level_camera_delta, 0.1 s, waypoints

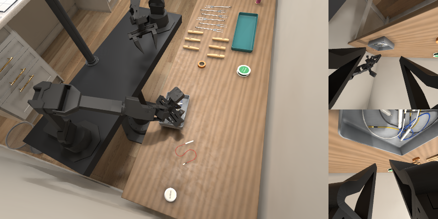R 2 722 376, 57 71 41, -58 -1 82, 26. L -146 650 694, 29 63 -72, 93 0 38, 66. Camera 818, -9 88 46, 99 11 0

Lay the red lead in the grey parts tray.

R499504456504508493500 L500500500501499501500
